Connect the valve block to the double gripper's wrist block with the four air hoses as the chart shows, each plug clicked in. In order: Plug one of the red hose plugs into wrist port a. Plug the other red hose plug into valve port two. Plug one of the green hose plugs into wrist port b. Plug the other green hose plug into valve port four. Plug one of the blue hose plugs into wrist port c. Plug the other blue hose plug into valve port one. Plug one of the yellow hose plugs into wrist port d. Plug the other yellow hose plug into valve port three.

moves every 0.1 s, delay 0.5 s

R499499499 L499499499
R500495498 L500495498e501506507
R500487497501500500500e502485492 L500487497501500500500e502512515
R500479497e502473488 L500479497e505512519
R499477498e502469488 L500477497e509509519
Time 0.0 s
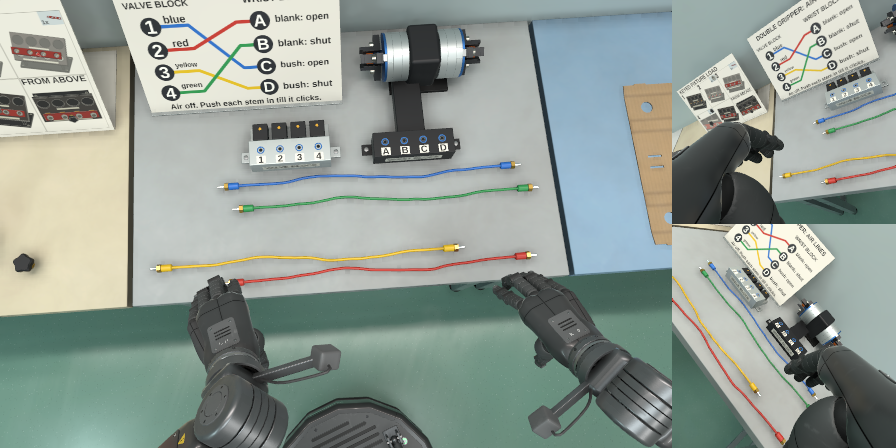C577 R569699259500600500457500590096t515488623i521606624m504606625r487607622l472604602e637693205 L470688259500600500543500410096t515512623i521394624m504394625r487393622l472396602e427669185

R499482499e501473492 L499483499e512510517
R499489501499500500500e501482495 L499492501499500500500e512516517
R498497502 L498499502e510514513
R498500501 Le505508506
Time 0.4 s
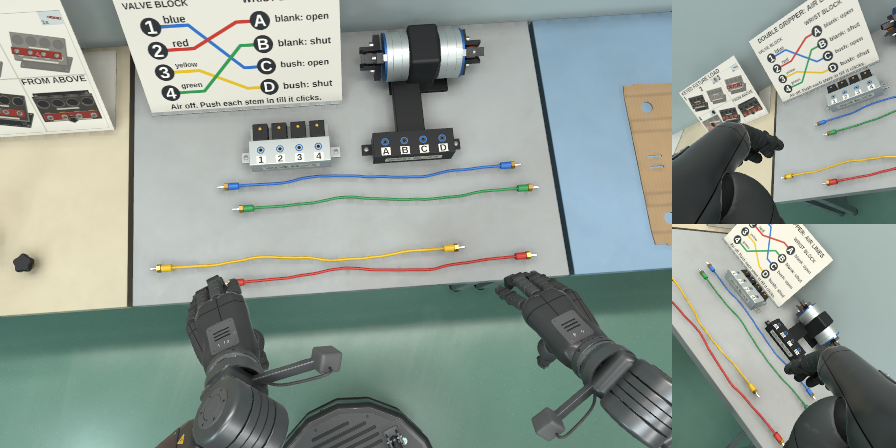C577 R570696259500600501457499590096t515488623i521606624m504606625r487607622l472604602e637691204 L470684259500600501543501410096t515512623i521394624m504394625r487393622l472396602e427671188

L498500500
hold
hold
B502499496
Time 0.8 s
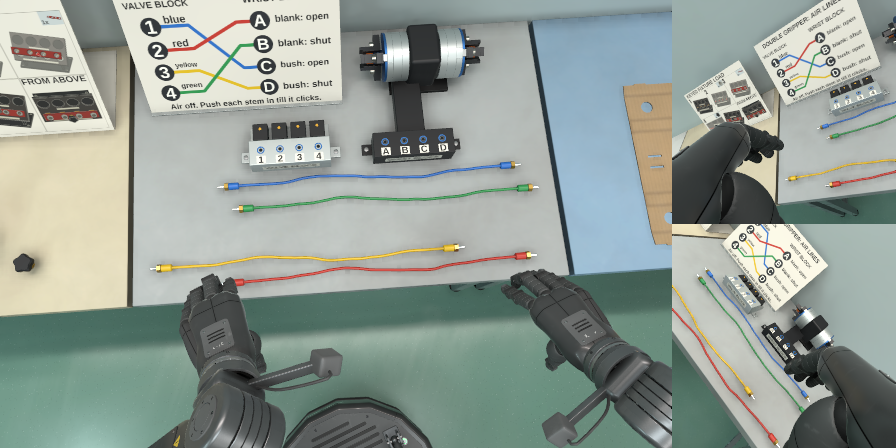C577 R570690259500600500457500590096t515488623i521606624m504606625r487607622l472604602e638679199 L470678259500600500543500410096t515512623i521394624m504394625r487393622l472396602e431676195

B509497484
B518493467
B527488450
B533485440
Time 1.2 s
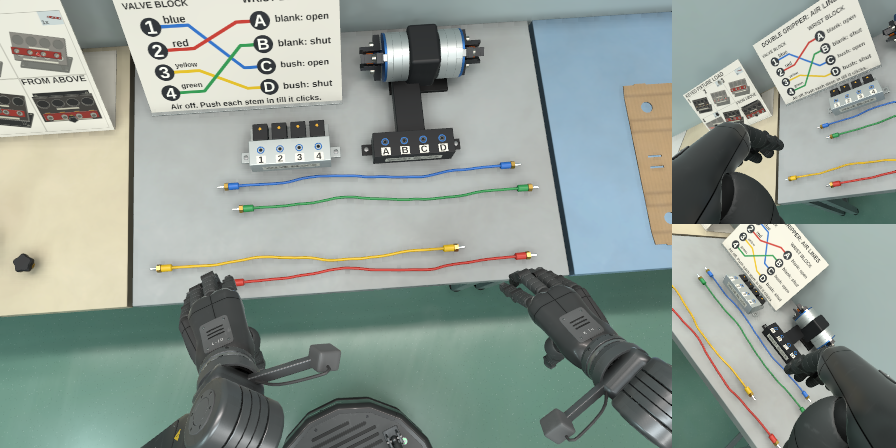C577 R569690259500600500457500590096t515488623i521606624m504606625r487607622l472604602e638679200 L470679259500600500543500410096t515512623i521394624m504394625r487393622l472396602e432678197

B537484433
B538483431
B535484435
B530487444
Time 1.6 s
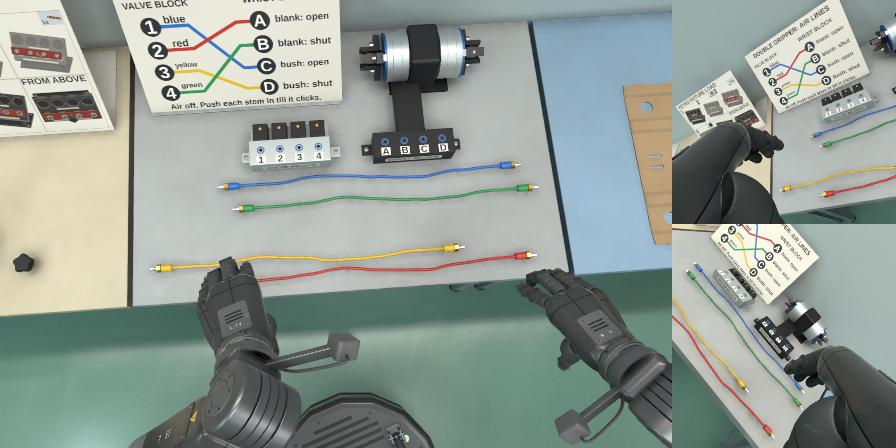C577 R576690260500600500463500593096t515488623i521606624m504606625r487607622l472604602e640679198 L477678266500600501537501407096t515512623i521394624m504394625r487393622l472396602e434678204

B523490458
B514494475
hold
hold
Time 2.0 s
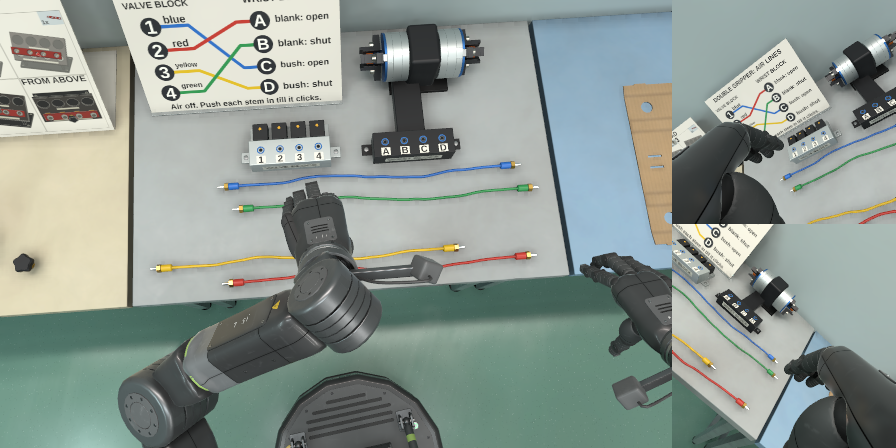C577 R598690265500600500482500598096t515488623i521606624m504606625r487607622l472604602e648679190 L502679290500600500518500402096t515512623i521394624m504394625r487393622l472396602e447678235

hold
hold
hold
hold
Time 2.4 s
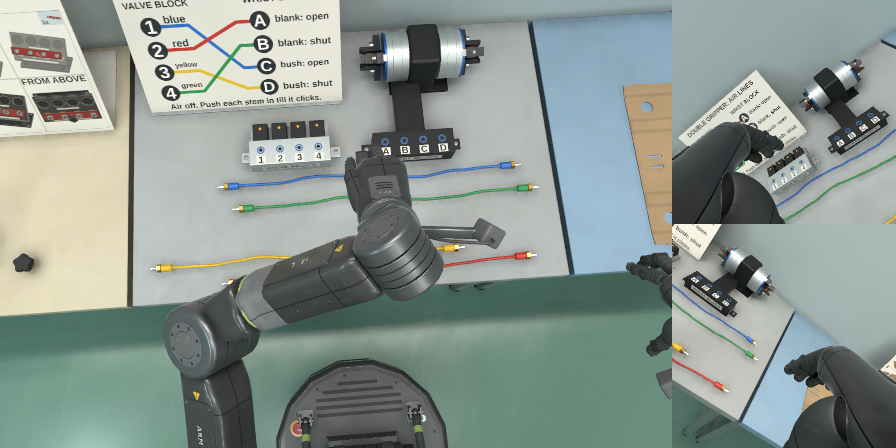C577 R611690265499600500493500600096t515488623i521606624m504606625r487607622l472604602e653679184 L518679301500600500507500400096t515512623i521394624m504394625r487393622l472396602e459678255

hold
hold
hold
hold
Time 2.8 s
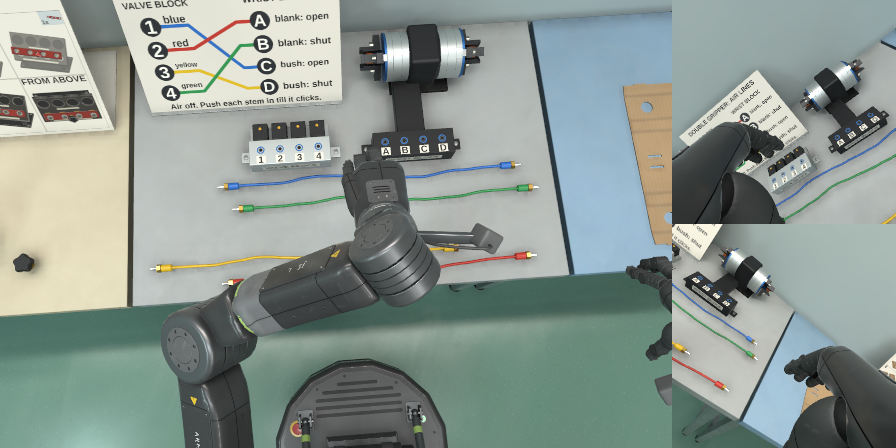C577 R610690264500600500492500600096t515488623i521606624m504606625r487607622l472604602e653678184 L517679299500600500508500400096t515512623i521394624m504394625r487393622l472396602e460678255

hold
Li499500500m500504500
Li498500500m500524497r500516501l500505502
Li496500500m501550480r500544493l502529507
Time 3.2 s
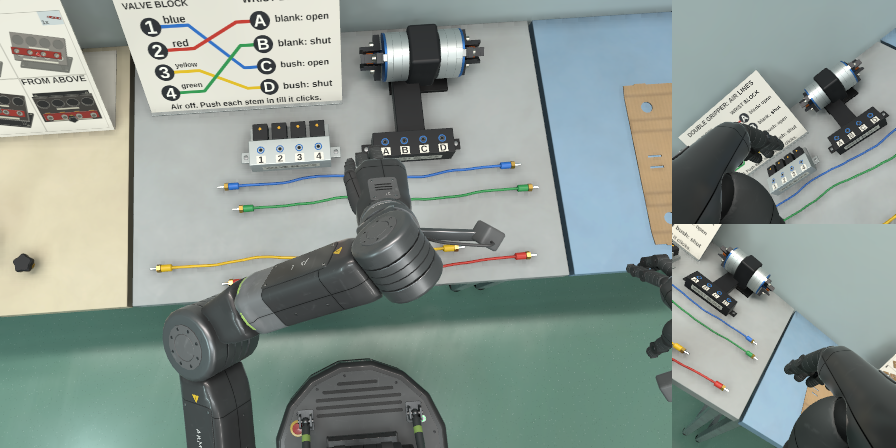C577 R611690264500600500492500600096t515488623i521606624m504606625r487607622l472604602e653679184 L518679300500600500508500400096t515512623i521394624m504394625r487393622l472396602e460678255

Li495500500m502554456r502562465l506558491
Lm502533457r503547448l507558463
Lm501511475r502518458l505531455
Lm500502493r501503482l501506468
Lm500501495
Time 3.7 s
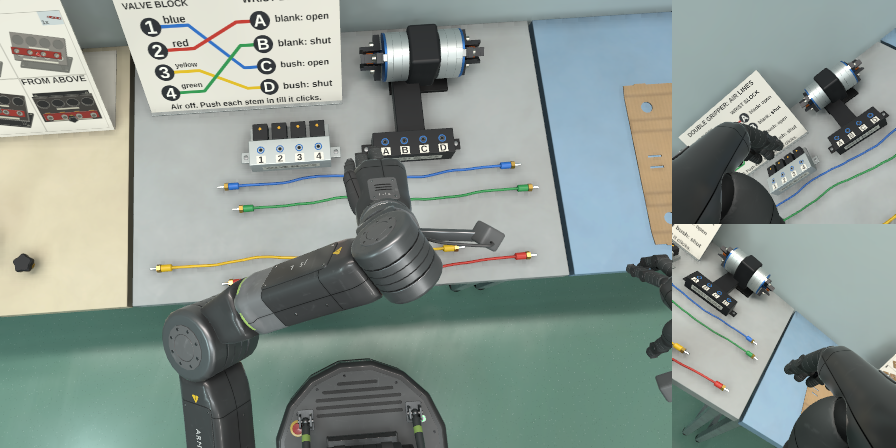C577 R611690264500600500492500600096t515488623i521606624m504606625r487607622l472604602e653679184 L518679300500600500508500400096t515512623i520394624m504402625r488397622l472397603e460678255

Lr500500498l500500496
Ri499500500m500496500 Lr500499496l500500498
Ri497500500m500476497r500484501l500495502 Lr500500498
Ri496500500m501450480r500456492l502471507 Lr500500498
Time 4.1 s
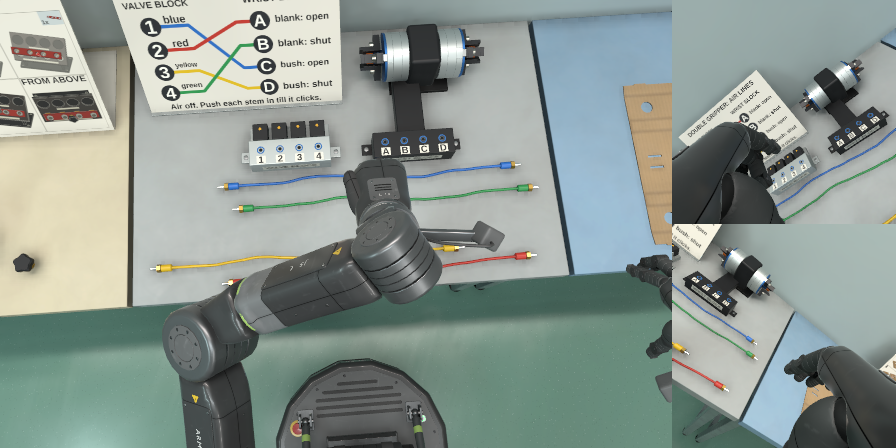C577 R611690264500600500492500600096t515488623i521606624m504606625r487607622l472604602e653679184 L518679300500600500508500400071t515512623i515396624m506455579r490460574l479462573e460678255

Ri495500500m502446456r502438465l506442491
Rm502467457r503454448l507442463
Rm501488475l505469455
Rl501494468
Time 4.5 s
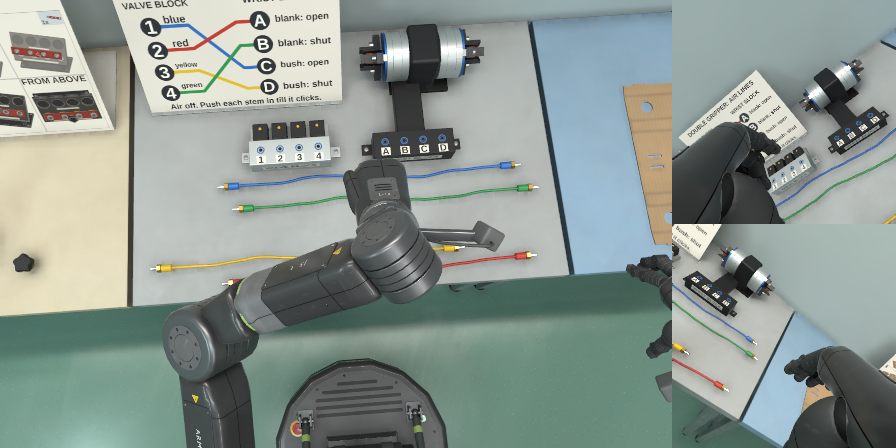C577 R611690264500600500492500600096t515488623i521606624m504605625r487607622l472604602e653679184 L518679300500600500508500400071t515512623i515396624m506456575r490460568l479461560e460678255

Rm500499495
Rr500500496l500500495
hold
hold
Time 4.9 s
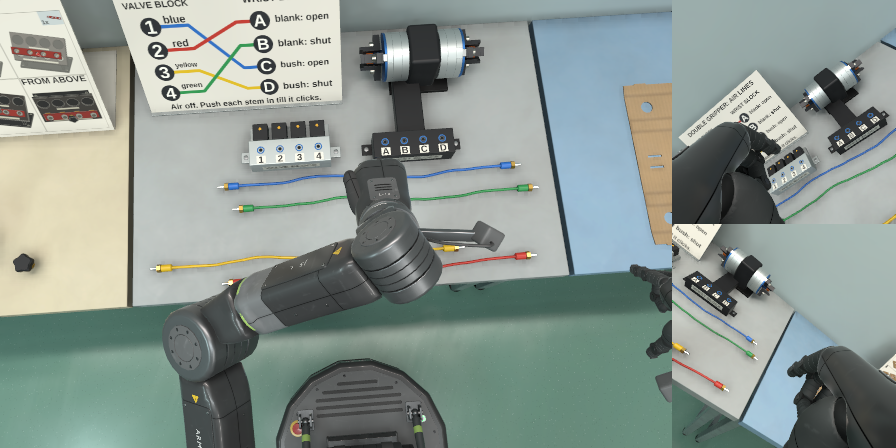C577 R611690264500600500492500600073t515488623i516605624m506546585r489542588l478545593e653679184 L518679300500600500508500400071t515512623i515396624m506456574r490460567l478461560e460678255

R501501500500501500500
R505505501499502500500
R508510502498503500500
R511514503498503500500e504512502
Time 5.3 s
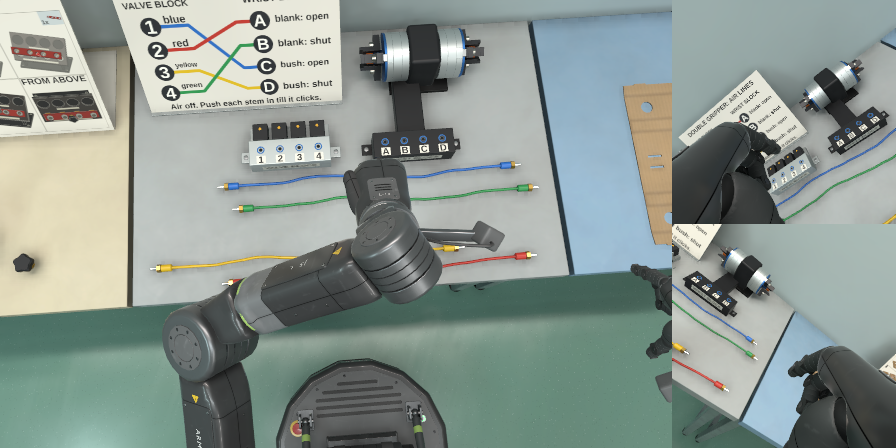C577 R611690264500600500492500600072t515488623i515605624m506544575r490540568l479539560e653679184 L518679300500600500508500400071t515512623i515396624m506456574r490460567l478461560e460678255

R513518503498504500500e505516502
R515522504497505499500e506519503
R515527505496505499500e506521506
R515532506495505499500e506524508
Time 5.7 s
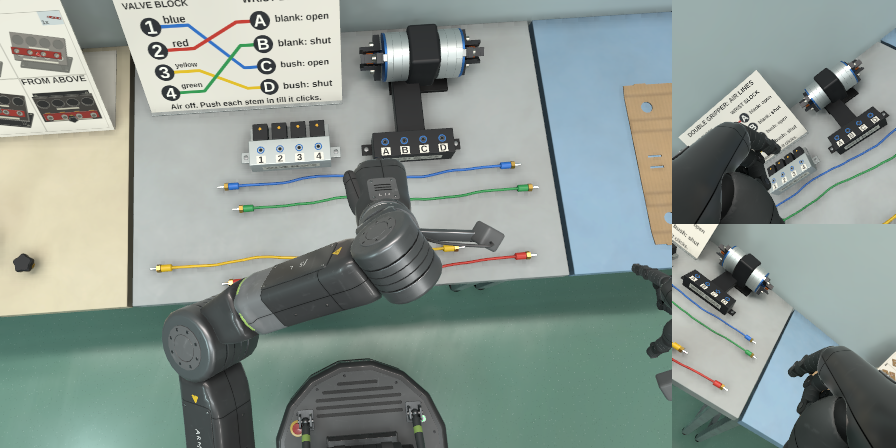C577 R612691265500600499494501600072t515488623i515605624m506544574r490540567l478539559e654680184 L518679300500600500508500400071t515512623i515396624m506456574r490460567l478461560e460678255

R512534508495505498500e505524511
R509537509495504497500e504526514
R506539510494503496500e503526517
R501541511494502495500e503528520
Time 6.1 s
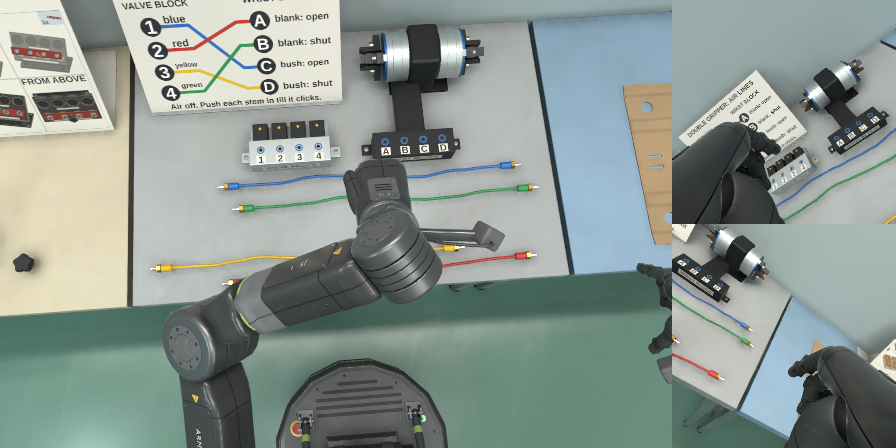C577 R619701266500600495501505600072t515488623i515605624m506544574r490540567l478539559e656688186 L518679300500600500508500400071t515512623i515396624m506456574r490460567l478461560e460678255

R496541512494501494500
R492538513495500493500e499525526
R487537514495499491500e496522529
R483533514496497489500e494517531
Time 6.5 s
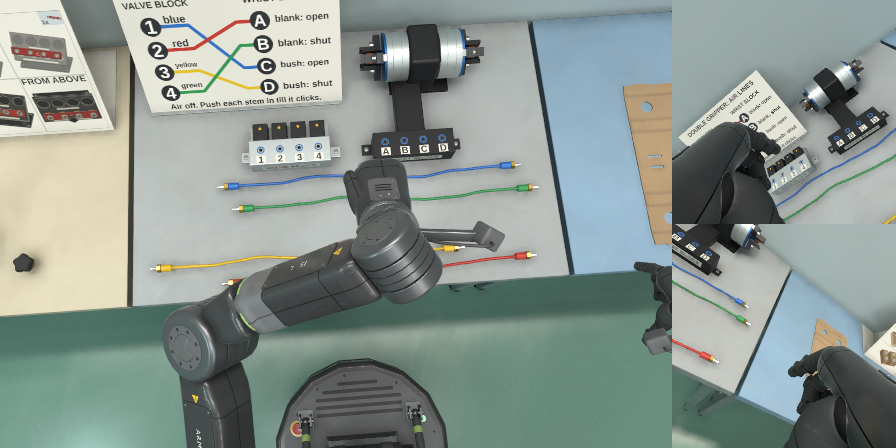C577 R624716270501599488507512599072t515488623i515605624m506544574r490540567l478539559e658699192 L518679300500600500508500400071t515512623i515396624m506456574r490460567l478461560e460678255

R480529514497496488500e492514532
R478525515499495487500e490512533
R477519515500494486500e489507532
R476515514501494485500e487503533
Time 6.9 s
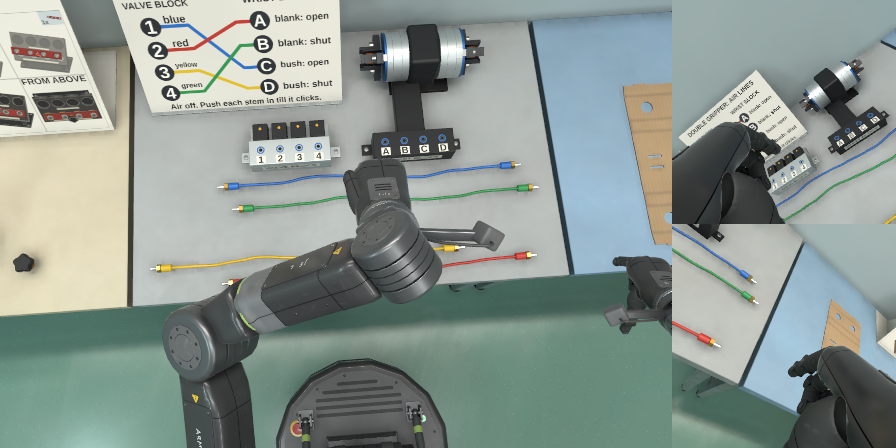C577 R623731274508598480509519598072t515488623i515605624m506544574r490540567l478539559e658708200 L518679300500600500508500400071t515512623i515396624m506456574r490460567l478461560e460678255

R476511513503494485500e486500532
R477507513504493485500e486497529
R478503512505493485500e485495528
R480499511506493485500e484492526
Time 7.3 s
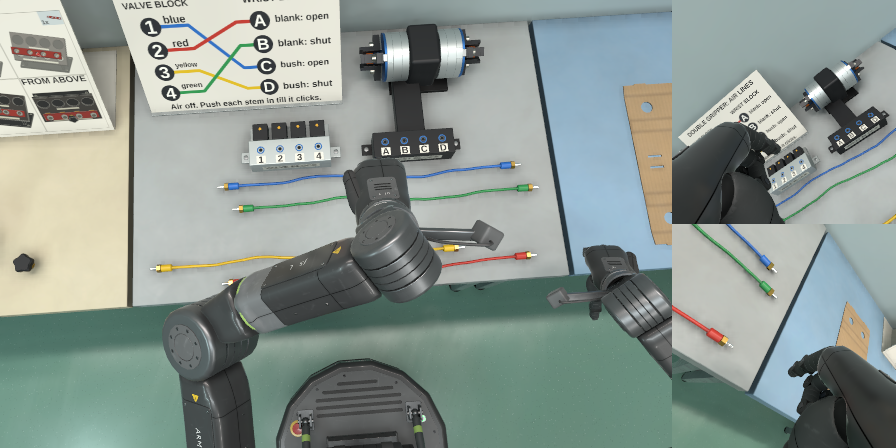C577 R616744281525594477508522597072t515488623i515605624m506544574r490540567l478539559e654714213 L518679300500600500508500400071t515512623i515396624m506456574r490460567l478461560e460678255

R482497509506494486500e484491524
R483495509507494487500e485490521
R485494507507494488500e486490518
R488493506506495490500e488490514
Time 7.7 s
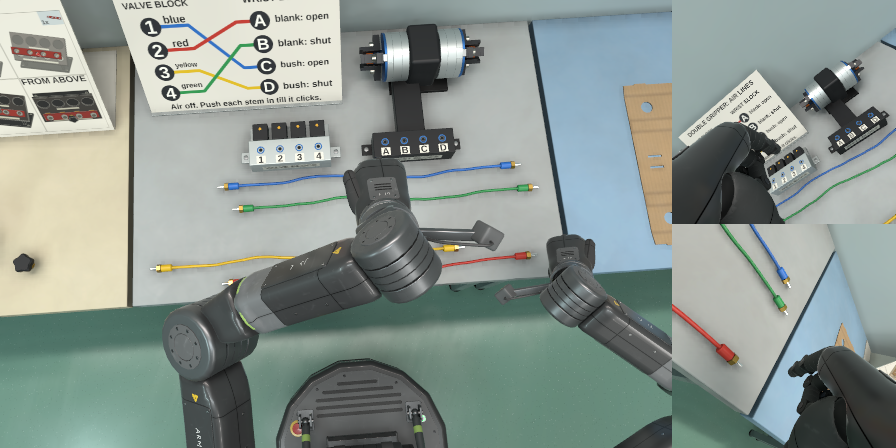C577 R608749287547587483503518598072t515488623i515605624m506544574r490540567l478539559e648714227 L518679300500600500508500400071t515512623i515396624m506456574r490460567l478461560e460678255

R490493504505496491500e490491512
R492494503504497493500e492492509
R494496502503498494500e494495507
R496496502503498496500e496496504
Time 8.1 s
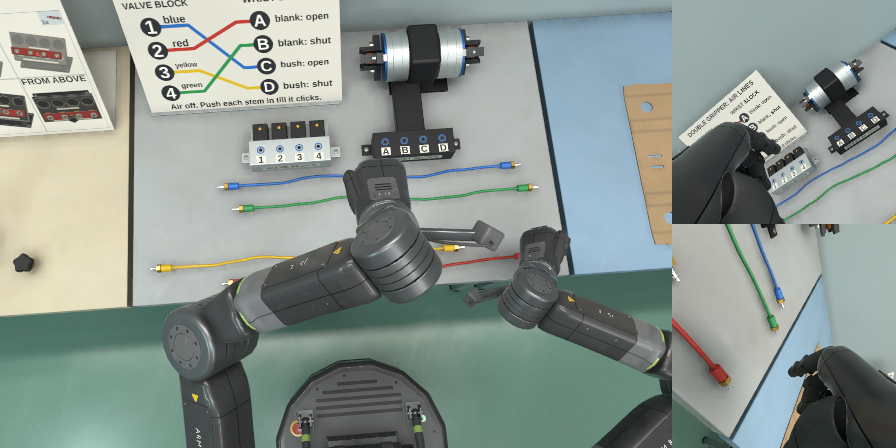C577 R601748292565576495497509600072t515488623i515605624m506544574r490540567l478539559e641711237 L518679300500600500508500400071t515512623i515396624m506456574r490460567l478461560e460678255

R498498500
R498498499
hold
hold
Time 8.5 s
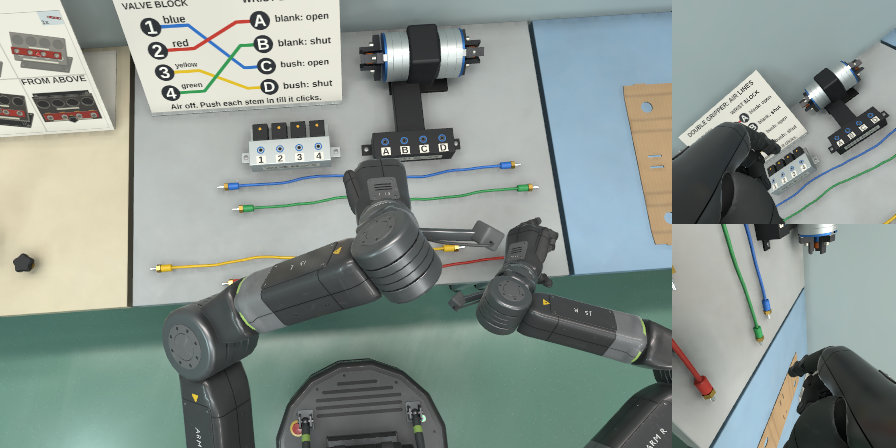C577 R597745295575566506491501600072t515488623i515605624m506544574r490540567l478539559e637706243 L518679300500600500508500400071t515512623i515396624m506456574r490460567l478461560e460678255

hold
hold
hold
R499498498
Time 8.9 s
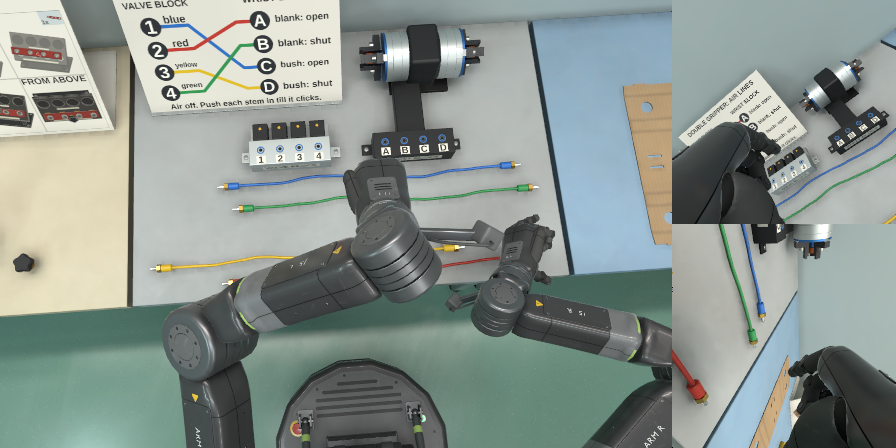C577 R596745296576564508490500599072t515488623i515605624m506544574r490540567l478539559e636706244 L518679300500600500508500400071t515512623i515396624m506456574r490460567l478461560e460678255

hold
hold
R499498499
hold
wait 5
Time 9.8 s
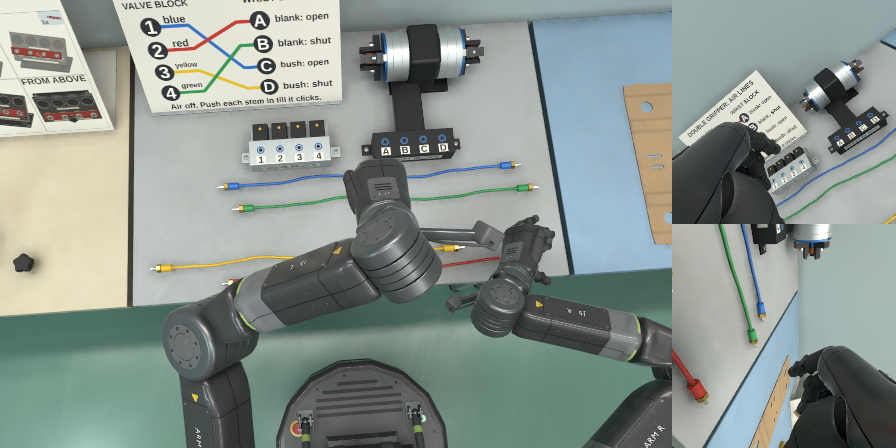C577 R596744295576564508490500599072t515488623i515605624m506544574r490540567l478539559e636706244 L518679300500600500508500400071t515512623i515396624m506456574r490460567l478461560e460678255

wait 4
R499500499t500505502i500489502 L491507496500500501500t500495501i500505501e488504500
R499502499t500511502i500483502 L482517494500500502500t500489501i500511501e475504499
R498505499500501500500i500485501 L472529492500500506500t500488501i500511500e464503496
R498506498t500512500i500489500 L466537490499500511500t500487500i500507499e460498491
R498507498500501500500t500509500i500489500 L463541488498500514500t500488500i500508499e462492487
R499508498500501500500t500509499i500489500 L462542488498499516500t500487500i500512500e467489485
R499507499t500510500i500489500 L463541488498499516500t500487500i500512500e471486483
R500507500500501500500t500510500i500489500 L463542489499500516500t500489500i500512500e476484482
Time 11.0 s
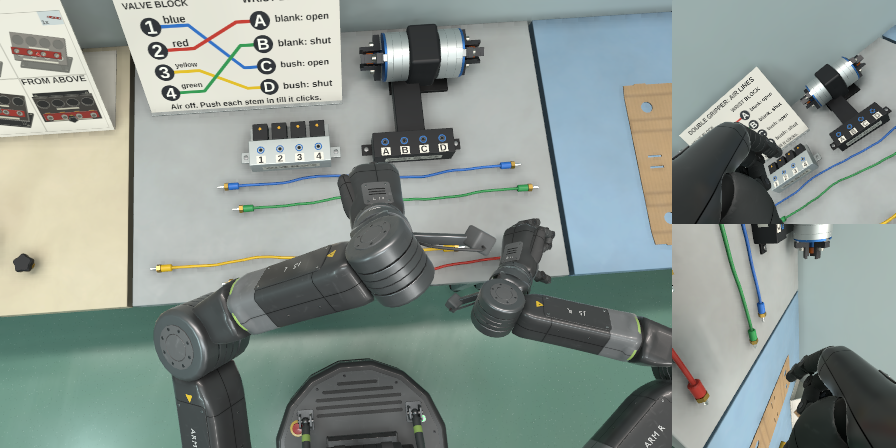C577 R596745296576564508490500599061t515493624i515595626m506544574r490540567l478539559e636706244 L515682299499600500508500400062t515507624i515403626m506456574r490460567l478461560e455679255

R499507499500502500500t500511500i500494500 L463542488499500516500t500491500i500512500e480483482
R499508499t500509500i500495500 L462543488498499516500t500492500i500505500e485485484
R499507499t500510500 L463541489498499515500t500498500i500504500e489495491
R499507499500501500500t500507499i501489498m500500499r500501498 L463542489498500516500t500497500e492500495
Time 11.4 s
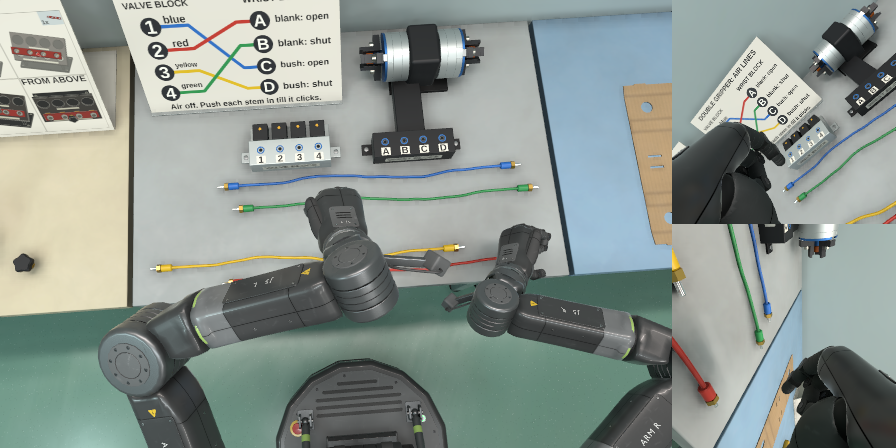C577 R596748295576564506492500600040t515506625i515580626m506544574r490540567l478539559e635708244 L499699295480598499508500400040t515491624i515416625m506456574r490460567l478461560e439677250

R499506499t500501500i500499500m501500500r500500499 L463543489499500516500t500497499i500505499r500500499e495500497
R499507499500502499500t500503499i500498499m500500501 L463542489499499516500t501486497i502515496m500500498r500500497l500500498e496505501
R499507499t500501500i499504500m500500501 L463543488499499516500t500498500i500502500m500501500r500500499l501500500e496514506
R498508499500501500500 L464544489499500515500t501491498i501508498m500500498r500500499l501500499e496519508
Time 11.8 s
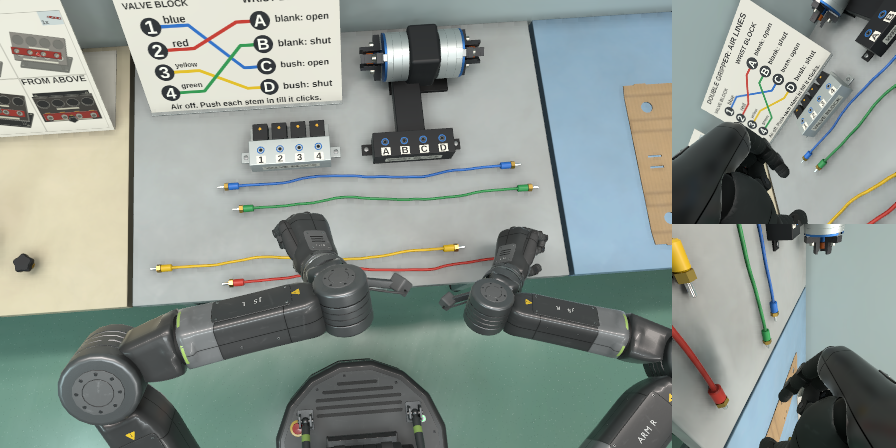C577 R596752295576565505494500600023t515519625i515570626m506543574r490540567l478539559e635709245 L483717290458591496509500400020t515478624i515430625m506456574r490460567l478461560e430670242

R499507500 L467545490499500513500t499506502i498492502m500500501r500500501l500500501e497520509
R499506499500501500500 L473543491499500510500r500500501l500500501e499523510
R500504499 L483536494e501521509
R500503499 L492526496500500502500
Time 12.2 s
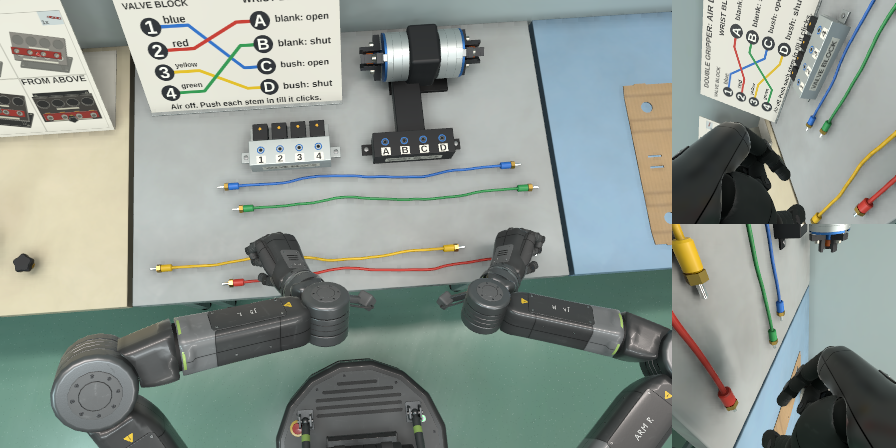C577 R596755295577564503495500600015t515524624i516566625m507543574r490540566l478539559e634711246 L467735286438579494510500400011t515472623i516436624m506456574r490460565l478461559e427671241

L497512498t500501500
hold
L500499500
R499499499
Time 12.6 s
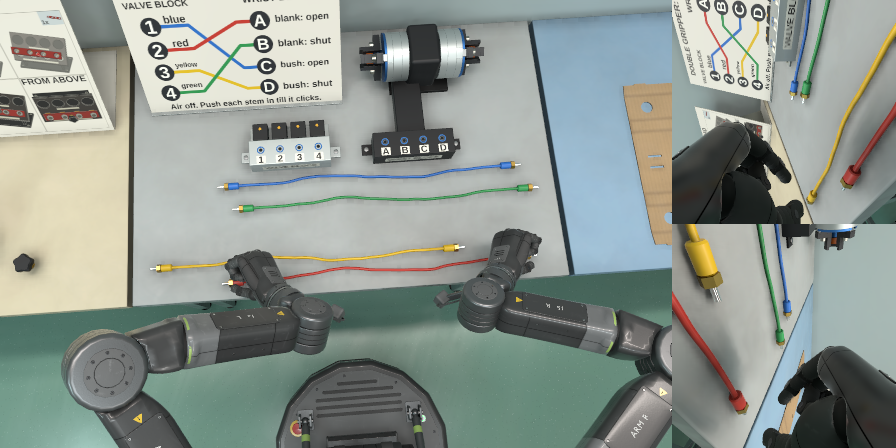C577 R595759295577564502497500600015t515526624i515567625m506544575r490540566l478539559e633712247 L453753282425565493510500400012t515472624i515434625m506457574r490460566l479461559e426679245

hold
R500503500500499500500 L501503500
R501507501500498500500 L502507501
R502514503501496500500 L504513502
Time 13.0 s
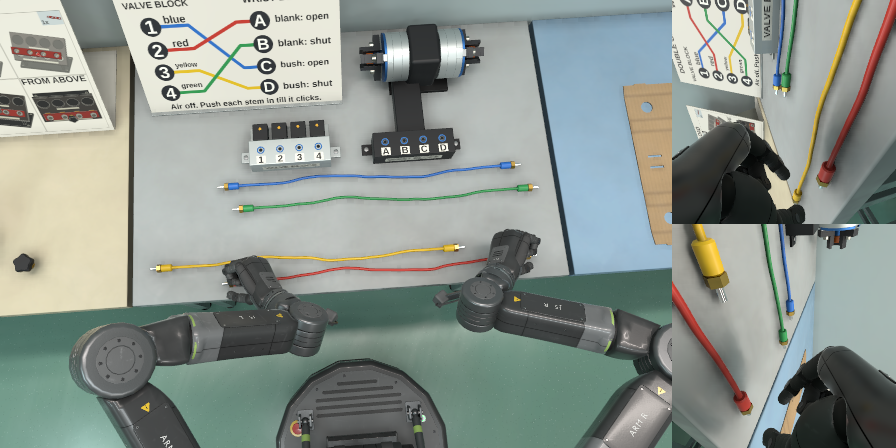C577 R595760295577564502497500600015t515526624i515568625m506544575r490540566l478539559e633713247 L451760281424564493510500400015t515475625i515432625m506457574r490460566l479461560e426684246

R502518504501495500500 L504518503
R501521502500496500500 L503521502
R500519500 L501519501
R500514499 L500514499
R499508499 L499509499500500499500e502504502
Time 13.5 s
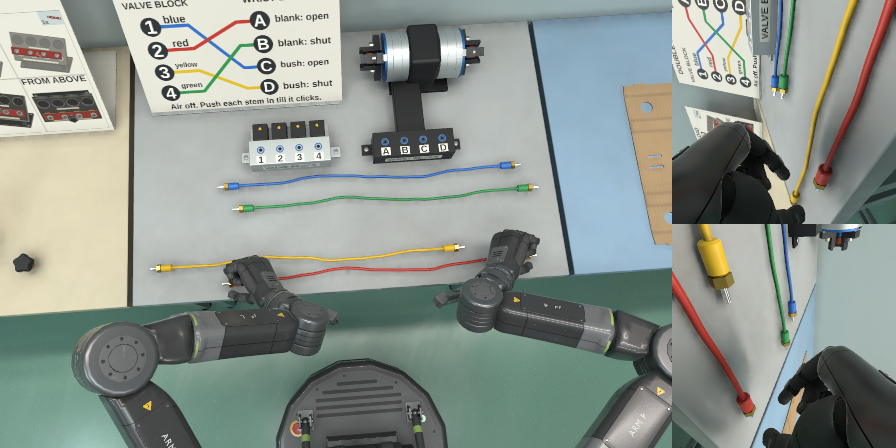C577 R596762296577564503495500600015t515526624i515568625m506544575r490540566l478539559e633714246 L452762282424564493510500400015t515475625i515432625m506457574r490460566l479461560e428686248

R499504499
Ri500501501 Lt502500500
hold
Rt502499501 Li501500500
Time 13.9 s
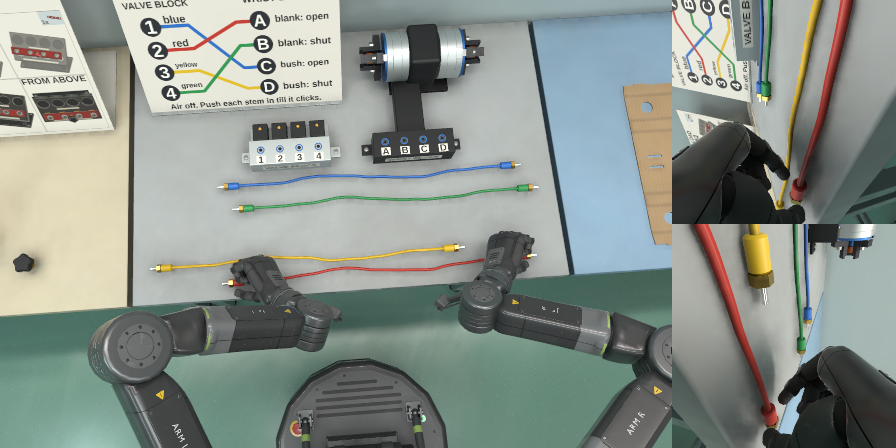C577 R596770297576564507491500600015t515526624i515568625m506544575r490540566l478539559e634717245 L453770283424564492510500400015t515475625i515432625m506457574r490460566l479461560e430691250

Rt502502500i500498500 Lt502496500i500503500
R500501499t502505500i501495500 L499501499t502494500i501505500
R500499499 L499499499
Rt502505500i501494500 L499499499t502494500i501506500
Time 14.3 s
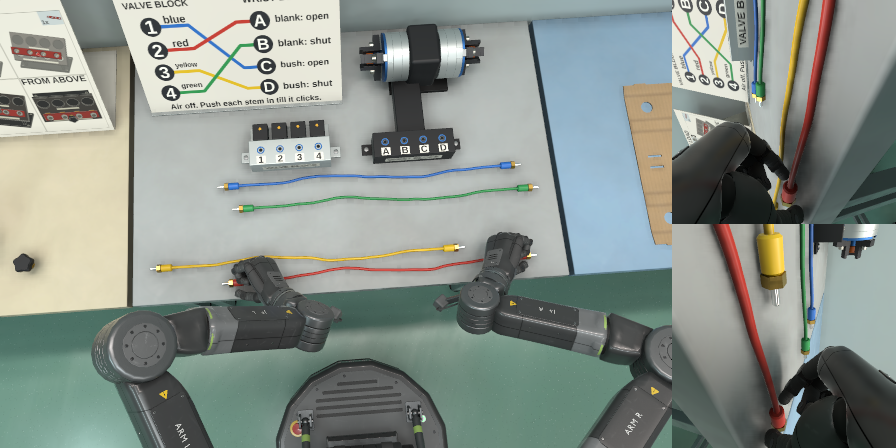C577 R596771297577564508491499600015t513526624i515567625m506543575r490540566l478539559e633718246 L453771283424564493510501401015t513474624i515432625m506457574r490460566l479461560e430691251

Rt501504500i501493500 Lt501495500i501506500
Rt501504500i501493500 Lt501495500i501507500
Rt500504500i501492499 Lt501495500i501508500
Rt500504500i501491499 Lt500495500i501508499
Rt500504499i501491498 Lt501494498i502509497
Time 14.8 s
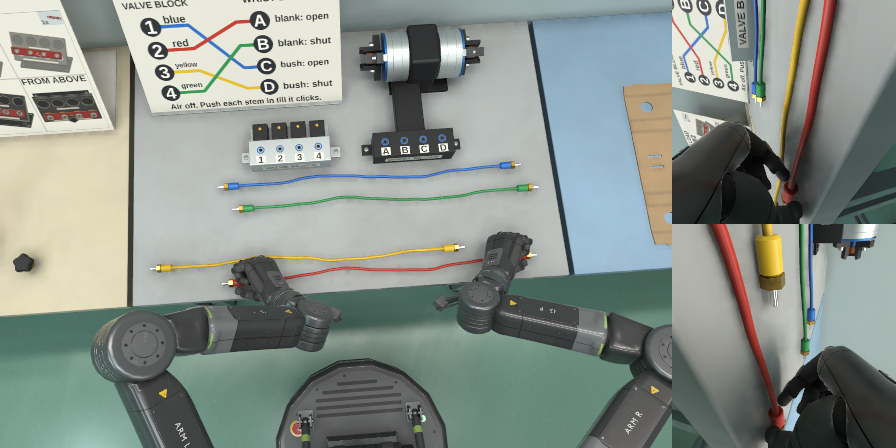C577 R596771297576564508491499600010t514529624i515565626m506543575r490540566l478539559e633718246 L453771283424564493510500400009t514470624i515434626m506457574r490460566l479461560e430691251

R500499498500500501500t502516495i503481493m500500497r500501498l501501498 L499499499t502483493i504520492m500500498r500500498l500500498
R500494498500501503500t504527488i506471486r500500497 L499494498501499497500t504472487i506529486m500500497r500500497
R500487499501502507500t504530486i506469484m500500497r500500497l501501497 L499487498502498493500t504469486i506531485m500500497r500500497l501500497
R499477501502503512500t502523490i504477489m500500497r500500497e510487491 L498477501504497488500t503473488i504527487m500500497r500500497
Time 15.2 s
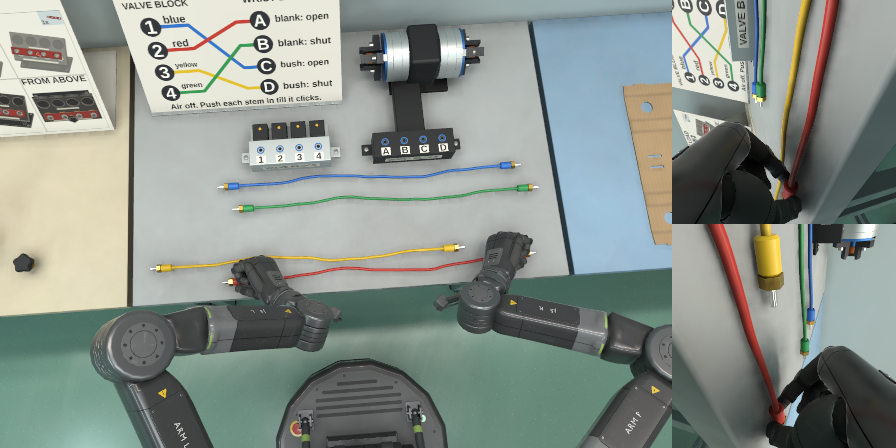C577 R596771297576564508491499600004t515533625i515561626m506543575r490540566l478539559e634718245 L453771283424565493510500400003t515465625i515438627m506457574r490460566l479461560e430691251

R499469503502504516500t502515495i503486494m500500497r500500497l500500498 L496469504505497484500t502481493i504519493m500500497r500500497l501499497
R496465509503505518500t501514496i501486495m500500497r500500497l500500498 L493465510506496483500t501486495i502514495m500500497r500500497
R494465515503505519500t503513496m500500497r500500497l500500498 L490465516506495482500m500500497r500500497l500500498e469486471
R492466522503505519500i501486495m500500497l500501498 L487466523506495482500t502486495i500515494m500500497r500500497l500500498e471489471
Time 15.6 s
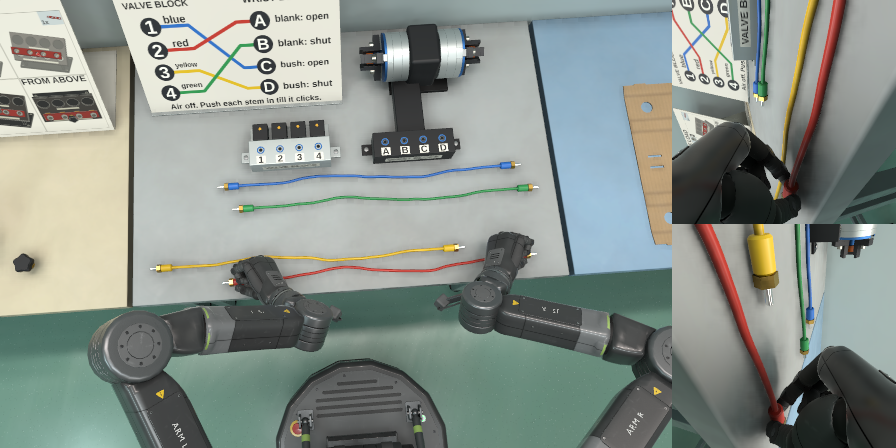C577 R596770297575566507491499600001t515534624i516557626m506544572r490540564l479540557e634717245 L453770283426567493511501401001t515464624i516441626m506456572r490460564l479461558e429691250

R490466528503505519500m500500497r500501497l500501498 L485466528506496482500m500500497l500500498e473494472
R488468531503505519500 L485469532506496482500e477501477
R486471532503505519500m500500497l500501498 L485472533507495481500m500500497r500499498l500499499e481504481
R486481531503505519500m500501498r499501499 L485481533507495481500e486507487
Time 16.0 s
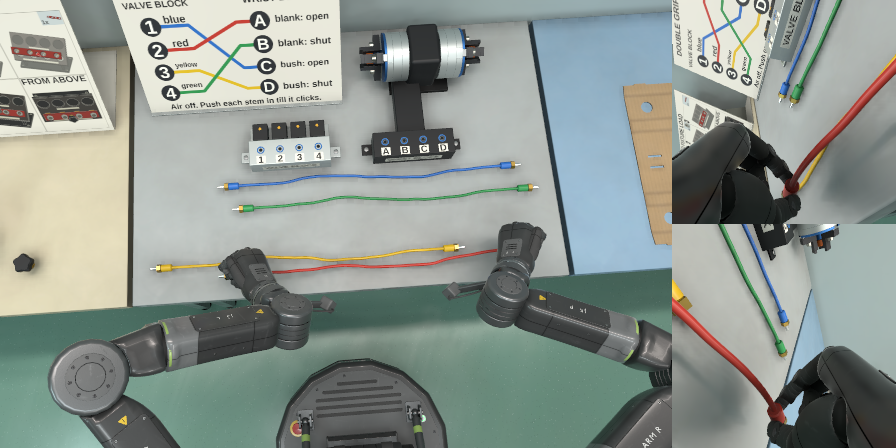C577 R595758300558581506498494600002t514534624i516558626m506544568r490540560l479540555e639712241 L452758286442581495516505401001t515464624i517440626m506456568r490460560l479460555e418685241

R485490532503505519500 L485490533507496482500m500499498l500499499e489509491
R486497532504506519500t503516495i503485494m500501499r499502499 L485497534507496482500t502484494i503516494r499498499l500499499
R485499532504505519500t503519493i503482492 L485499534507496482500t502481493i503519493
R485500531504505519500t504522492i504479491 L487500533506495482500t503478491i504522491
